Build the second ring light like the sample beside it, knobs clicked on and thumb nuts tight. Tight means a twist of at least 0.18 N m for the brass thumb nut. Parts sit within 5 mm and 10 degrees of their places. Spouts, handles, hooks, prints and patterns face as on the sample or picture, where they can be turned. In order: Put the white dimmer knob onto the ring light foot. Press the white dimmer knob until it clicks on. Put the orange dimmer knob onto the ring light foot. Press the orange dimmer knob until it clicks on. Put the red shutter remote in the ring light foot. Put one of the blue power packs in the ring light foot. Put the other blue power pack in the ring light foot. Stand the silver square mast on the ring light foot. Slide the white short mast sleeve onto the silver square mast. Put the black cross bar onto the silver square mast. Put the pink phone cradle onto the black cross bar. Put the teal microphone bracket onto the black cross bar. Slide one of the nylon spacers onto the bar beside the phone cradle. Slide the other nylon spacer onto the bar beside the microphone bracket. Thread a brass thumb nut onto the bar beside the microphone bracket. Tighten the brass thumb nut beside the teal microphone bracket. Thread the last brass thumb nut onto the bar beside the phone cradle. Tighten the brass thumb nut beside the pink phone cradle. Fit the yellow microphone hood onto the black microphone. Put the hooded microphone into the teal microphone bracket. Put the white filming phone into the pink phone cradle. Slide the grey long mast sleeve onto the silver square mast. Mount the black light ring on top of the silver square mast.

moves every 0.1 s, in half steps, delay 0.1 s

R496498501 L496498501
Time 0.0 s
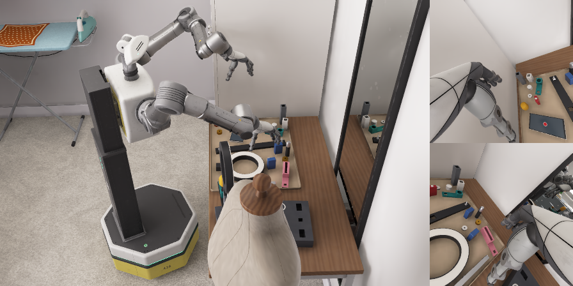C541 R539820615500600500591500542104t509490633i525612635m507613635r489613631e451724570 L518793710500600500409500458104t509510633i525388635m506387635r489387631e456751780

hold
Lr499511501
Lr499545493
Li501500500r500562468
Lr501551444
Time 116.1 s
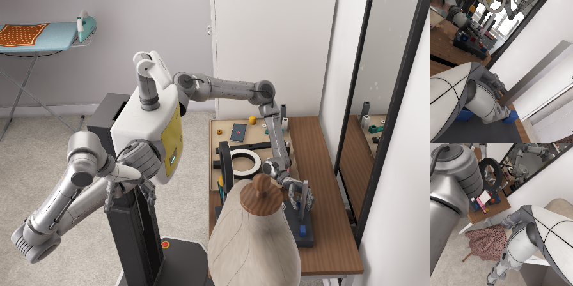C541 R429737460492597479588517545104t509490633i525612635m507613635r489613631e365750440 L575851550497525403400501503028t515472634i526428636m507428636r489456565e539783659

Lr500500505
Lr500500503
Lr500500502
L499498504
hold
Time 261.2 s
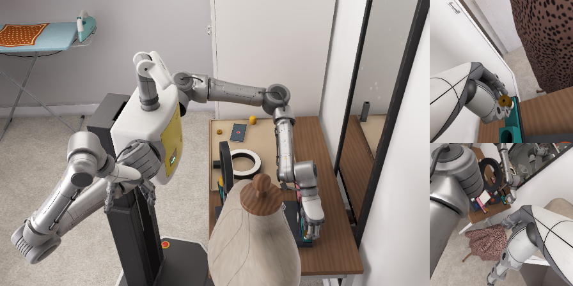C541 R429737460492597479588517545104t509490633i525612635m507613635r489613631e365749440 L573838508499600495474505596023t515471634i526431635m507433636r489453560e550765619

L499498504500492500500
L499498502500494500500t500500499i500499500m500499500
Lt500501500i500499500m500499500
Lt499505500i500495500m500495500
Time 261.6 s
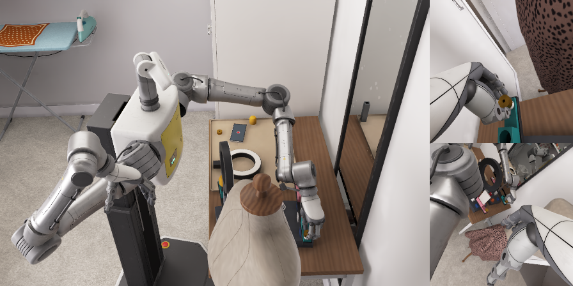C541 R429737460492597479588517545104t509490633i525612635m507613635r489613631e365750439 L574838508499600495470505595026t515473634i526429636m507431636r489453560e550765619

Lt499504500i500495499m500493499r500502505
Lt500502500i500496500
Lt500499500m500497500r500501506
Lr500501506
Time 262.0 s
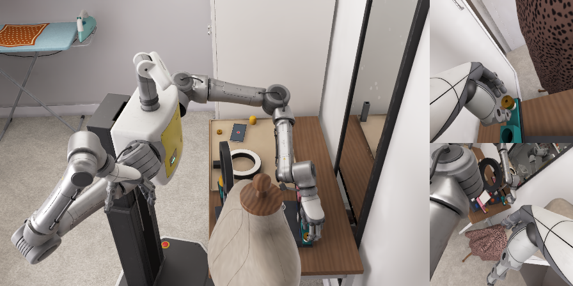C541 R429737460492597479588517545104t509490633i525612635m507613635r489613631e365750439 L574838508499600495470505595036t514476634i526424636m507424635r489455566e550765619

hold
Lr500501503
hold
hold
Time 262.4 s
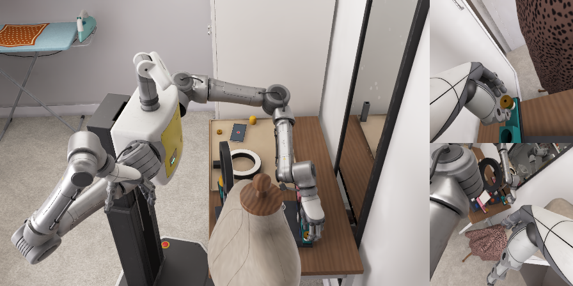C541 R429737460492597479588517545104t509490633i525612635m507613635r489613631e365750439 L574838508499600495470505595035t514475634i526424636m507424635r489456571e550765619

L494510498508496501500
L492522493515490501500
L492518493513474500500r500500501
L494504498504456499500
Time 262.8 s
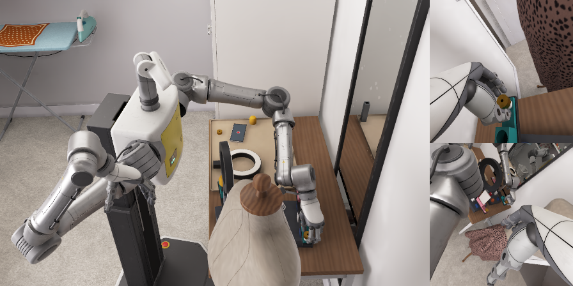C541 R429737460492597479588517545104t509490633i525612635m507613635r489613631e365750439 L573841507498600502461498592035t514475634i526424636m507424635r489456571e550766614

L497498501501428498500
L497500503501406498500e483550464
L500498500501394496500
L499498497501394496500
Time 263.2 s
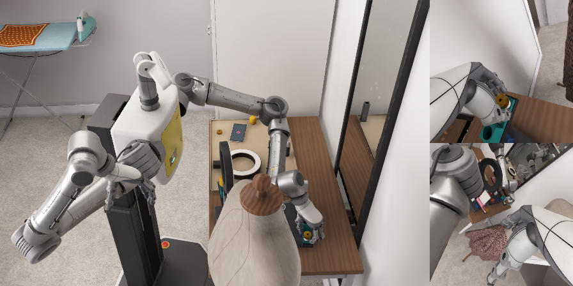C541 R429737461492597479587517545104t509490633i525612635m507613635r489613631e365749440 L573841507498600501415497552035t514475634i526424636m507424635r489456572e546776609

L498500499503392497500e469532408
L498498499503392497500
L499498502505394498500
L497500503505396498500t500499500i500503500m500502500e450504389
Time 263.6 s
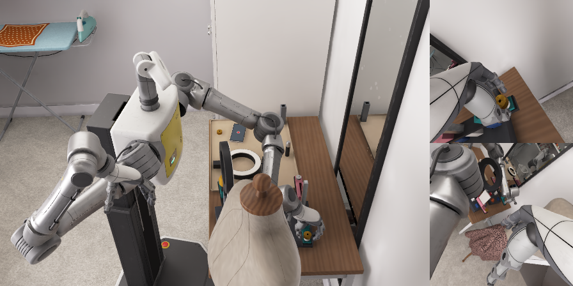C541 R429737460492597479588517545104t509490633i525612635m507613635r489613631e365749440 L573841506498600501403498477035t514475634i526424636m507424635r489456572e539783590

L497500503505412498500t501495500i500506500m500505500e461470401
L497496501503434497500i500506500m500505500e472454422
L499496504503466499500t501496500i500506500m500505500
L499496504500496500500t501496500i500506500m500506500
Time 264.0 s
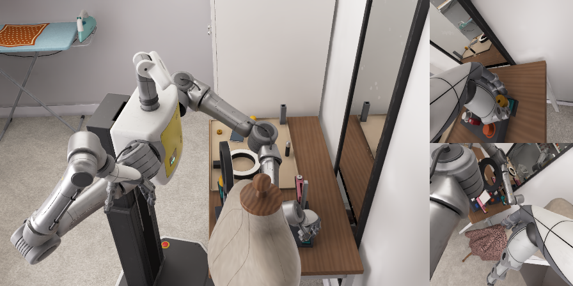C541 R429737460492597479588517545104t509490633i525612635m507613635r489613631e365749440 L573841506499600502425500434025t515471634i526431636m507428636r489456572e533777575

L499498504500526500500t500501500i500506499m500501499
L499498504500550500500i500506500e528486540
L497498503499576502500i500505500
L497498503499598504500i500505500
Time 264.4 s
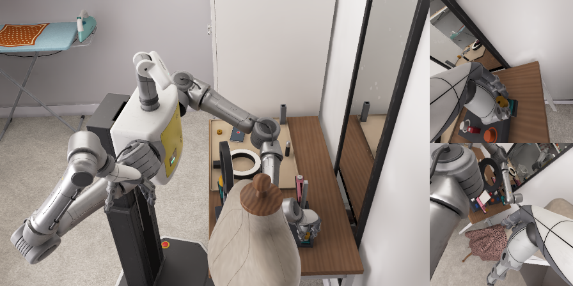C541 R429737460492597479588517545104t509490633i525612635m507613635r489613631e365749440 L573841506499600502407500462023t515473634i526438636m507429635r489456572e539775584

L496498505499610504500i500506500
L498498506497616503500t501494499i499502499m500501500r500500499
L498498506497616503500t501489498i498503498m499503499r500500497
L497500508497614503500t501485497i498505497m499505498e524468581
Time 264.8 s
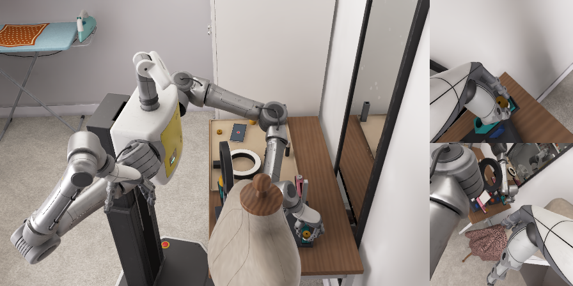C541 R429737460492597479588517545104t509490633i525612635m507613635r489613631e365749440 L573841506499600503409498541020t515471634i526439636m507429635r489456570e547770604

L497500508497614503500t501488497i498508497r500500497e520454564
L499498508496610505500t500490498r500500497e515440535
L500496506496594505500t500491498i498509497r500500497e510434501
L502494505495570502500t500491498r500500497
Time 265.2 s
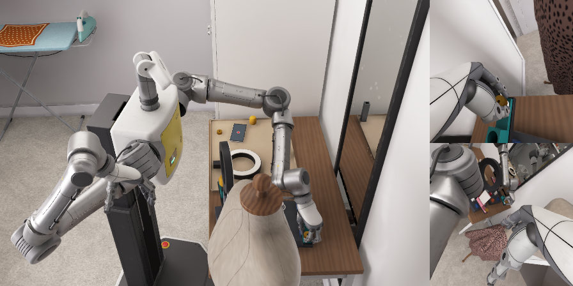C541 R429737460492597479588517545104t509490633i525612635m507613635r489613631e365749440 L572842507498600503463496593019t515469634i526438636m506429635r489456566e550759611

L503494503496536501500t500491498m500505499r500499497
L501494503498504499500t500493498i499506498m500504499r500500498
L499496504500476500500t500497499i500502499m500501499r500500501
L497498503502452501500t500499500i500499500m500499500e498534506
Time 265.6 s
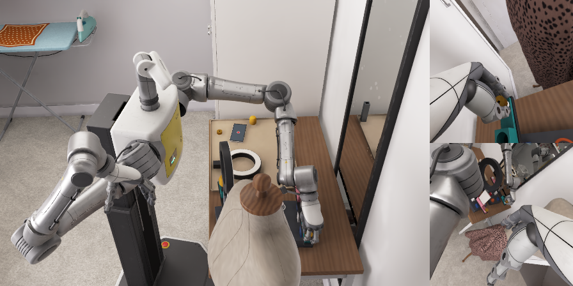C541 R429737460492597479588517545104t509490633i525612635m507613635r489613631e365749440 L573841507499600502471498596020t515470634i526439636m506429635r489456564e550756611

L497500501503424499500t500501500m500499500r500500502
L500500500501400496500i499499500
L500500500499390496500t500502500i500499500m500500499e484556454
L500498500501386496500t499503500i500497500m500499499
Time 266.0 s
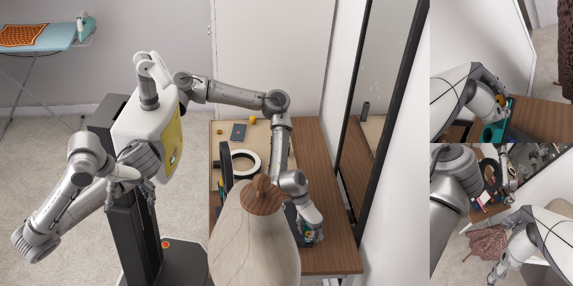C541 R429737460492597479588517545104t509490633i525612635m507613635r489613631e365749440 L573841507498600502419497558024t515471634i526436636m507426635r489456566e548768608

L499498502503386497500t499506500i500492499m500495500r500500502
L499498502503386497500t499504500i500488499m500494500r500501503e463530400
L499500504503386497500t500501500i499486499m500495500r500501504
L499498502503390497500t501496500i499497500m500501500r500500504
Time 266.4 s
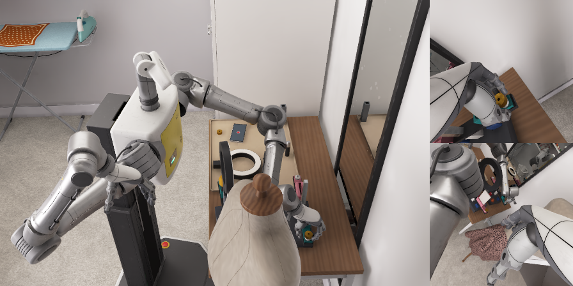C541 R429737460492597479588517545104t509490633i525612635m507613635r489613631e365749440 L573841507498600500402498480038t514476634i526424635m507420635r489457569e542774590

L497500503505408498500t501494500i500498500m500504500e446518400
L495500502505430498500t501495500i500498500e457494419
L495498502503464499500t501496500m500504500
L497496501502494501500t501497500m500504500e493484483
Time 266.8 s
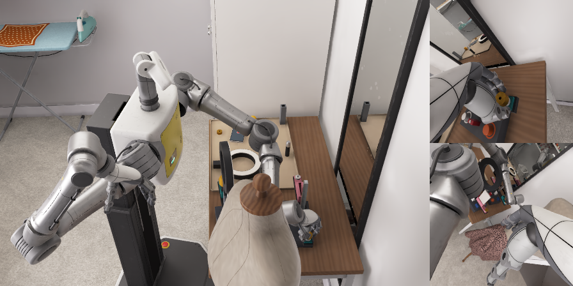C541 R429737460492597479588517545104t509490633i525612635m507613635r489613631e365749440 L573841507499600501424500435031t515469634i525421635m507424635r489456572e534776575

L499496504500524500500t500497500m500499500e514482514
L499498504500548500500t500497500i500499500
L497498503499578502500t500502500m500499500
L497498503499600504500t500498499i500502500m500503500r500500499e547476589
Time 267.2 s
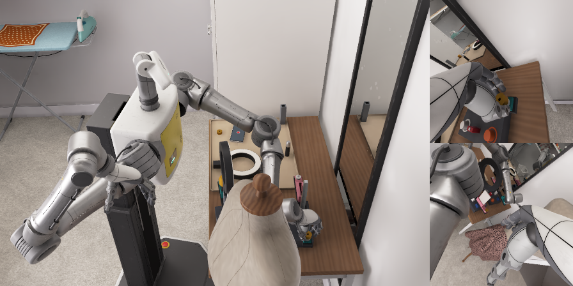C541 R429737460492597479588517545104t509490633i525612635m507613635r489613631e365749440 L573841506499600502407500462030t516467634i525420635m507423635r489456572e539772583

L496498505497612503500t500493498i500504500m500506499r500500497
L496498505497614503500t501489497i500505499m500506498r500500497
L496498505497614503500t500491498r500500497
L497498503497614503500t500492498i500503500m500506499r500500497
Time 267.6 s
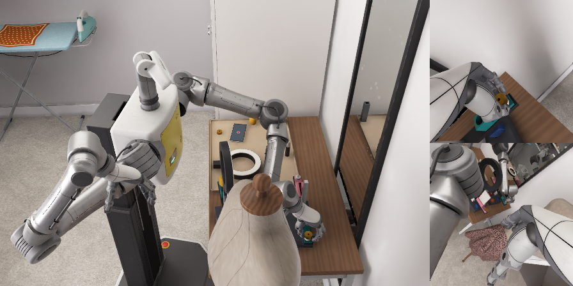C541 R429737460492597479588517545104t509490633i525612635m507613635r489613631e365749440 L573841507499600503409498541024t516465633i525425634m507425635r489456568e548767603

L499498504497614503500t500493498r500500497e517460559
L499498504496612505500t500492498m500507498r500500497
L499494504497594503500t500491498i500501500m500508498r500499497
L501492503495570502500t500491498r500499497
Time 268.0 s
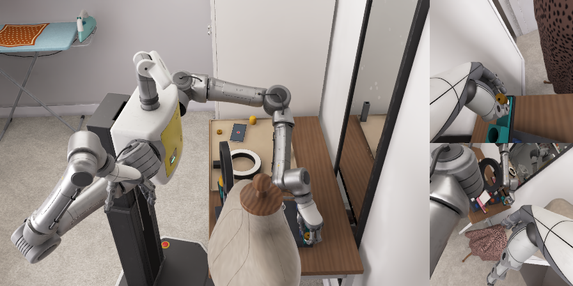C541 R429737460492597479588517545104t509490633i525612635m507613635r489613631e365749440 L572842508499600503463496593023t516465634i525427635m506426635r489456564e550757611

L502492501496540501500t500490497r500499497
Lt500490497i500501500e498478487
Lt500489497r500499498
L498496499t500489497
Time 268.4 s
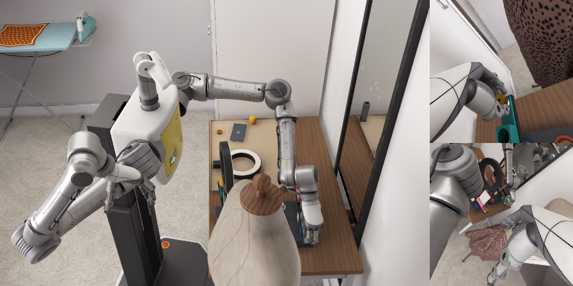C541 R429737460492597479588517545104t509490633i525612635m507613635r489613631e365750440 L573841508499600502480498598023t516466634i525427635m506426635r489455561e550750608

Lt500492498m500505499
L501492498497498501500t500497499m500502499r500500501
L501490498497492501500t500501500i500499500m500499500r500501501
L501492498497476501500
L498496499500458500500i500498500m500498500
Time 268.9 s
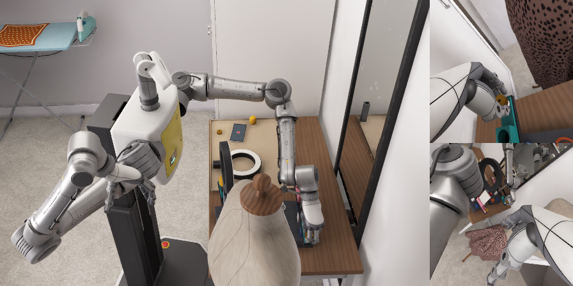C541 R429737460492597479588517545104t509490633i525612635m507613635r489613631e365749440 L573841507498600501475499597026t515469634i525427635m506426635r489455561e551752610

L498498499502434501500t500499499i500498500m500498500
L498498499501412498500t500500499i500497500m500497500
L498496499501402498500i500498500m500498500e488556473
L498496499501400498500i500500501m500501500
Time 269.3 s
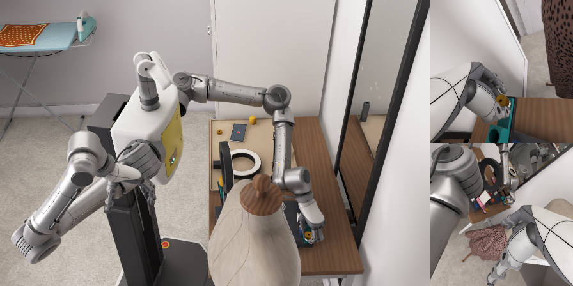C541 R429737460492597479588517545104t509490633i525612635m507613635r489613631e365749440 L573841507497600501430498572030t515470634i525424635m506423635r489455561e549764610

L499498497503400499500t500502500i500501500m500501500r500500501e480526429
L498500499503400497500i500502500
L500498500505400498500t499504500i500501500r500501505
L499500502504400499500r500501506e460524403
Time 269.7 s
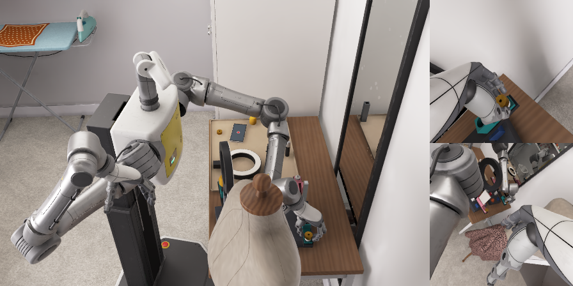C541 R429737460492597479588517545104t509490633i525612635m507613635r489613631e365749440 L573840506498600499400498508030t515471634i525425635m506424635r489455562e545771595

L499500504504402499500i500499500r500501506
L497498503505404498500t500499500i500501500m500502500r500500505
L495500502504418499500t501496500i500504500m500505500e449508410
L495498502504438499500r500500502e458488426
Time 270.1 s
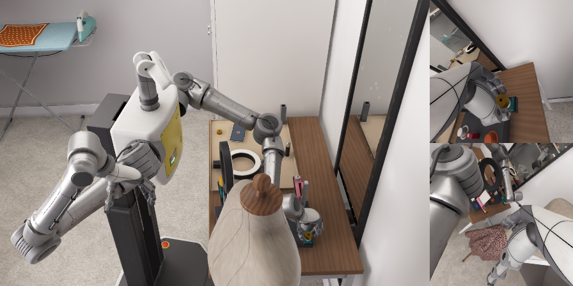C541 R429737460492597479588517545104t509490633i525612635m507613635r489613631e365749440 L574840506498600500418498442032t515473634i525426635m506425635r489456570e535774577

L497496503503468499500t500497501i500504500m500499500
L499496504500496500500t500498501i500504501
L499498504500522500500t501496500i500504500
L499498504500542500500t500498500i500505500
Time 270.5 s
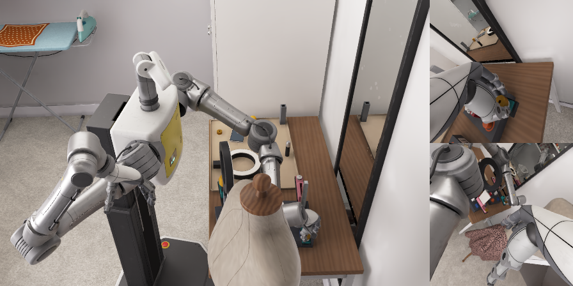C541 R429737460492597479588517545104t509490633i525612635m507613635r489613631e365749440 L574840506498600500430499429025t515470635i525431636m506425635r489456571e534772574

L497498503498566499500t500500499i500506500
L497498503497586501500i500505500
L496498505497598501500i500506500
L498498506497600501500t500501501i500506500e540474591
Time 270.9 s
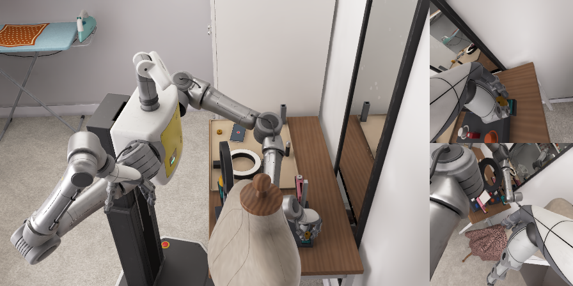C541 R429737460492597479588517545104t509490633i525612635m507613635r489613631e365749440 L573840506498600501404498473022t515470634i525438636m506425635r489456571e543770589

L498498506497600501500i500506500
L498498506497600501500t500497500i499502499m500502500e528472584
L497500508496602501500t501492498i499503498m500504499r500500498
L499498508495600502500t501488496i498505497m500506498r500500497e517468565
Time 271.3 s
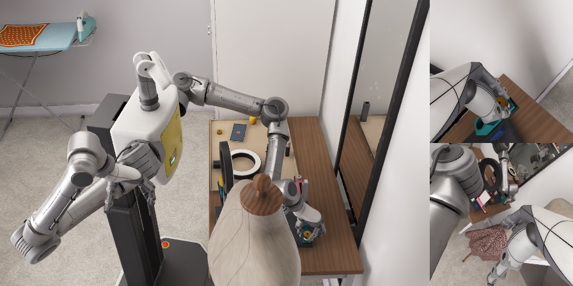C541 R429737460492597479588517545104t509490633i525612635m507613635r489613631e365749440 L573840506498600502410498543020t515470635i526441636m506426635r489456571e549764606

L499500508497600503500t501489497r500500497e513456543
L500498506497598501500t501489497i498509497m500506498r500500497e508440513
L501496504497582501500t500490498r500500497
L503494503496560501500t500490498r500500497
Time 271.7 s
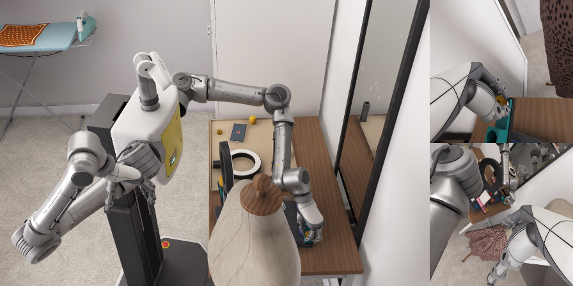C541 R429737460492597479588517545104t509490633i525612635m507613635r489613631e365749440 L573841507498600502460498591016t516467634i526441636m507428635r489456567e550753609

L501494503496530501500t500489498m500505499r500500497e496458475
L499494502497504501500t500491498i499505498m500503499
L497496501500480500500t500497499i500501499m500501499r500500501
L497498501502460501500t500500499i500499500m500499500r500500502
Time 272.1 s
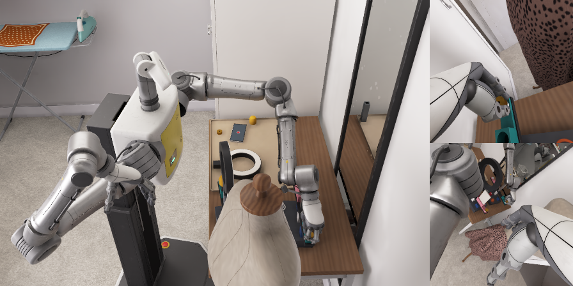C541 R429737460492597479588517545104t509490633i525612635m507613635r489613631e365749440 L573840507498600501475499597017t515468634i526442635m507429635r489456564e550749608

L497500501502434501500t500501500i500499500
L499498502501412498500t500501500i500499500m500499500
L499498502501402498500t500502500i500498500e490556473
L499498502501400498500t499503500i500496500m500499499
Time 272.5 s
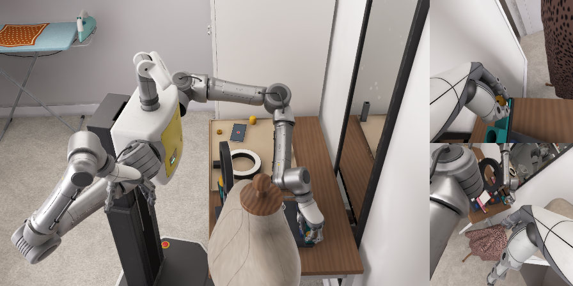C541 R429737460492597479588517545104t509490633i525612635m507613635r489613631e365749440 L573840507497600501431498572021t515469634i526440635m507425635r489456566e550762609

L499500502503400497500t499506500i500491500m500495499r500500502e480528429
L499500502505400498500i499487499m500494499r500500503
L499500502504400499500i500484499m499495500r500500504e469522408
L499500504504400499500t500501500i499487499m500498501
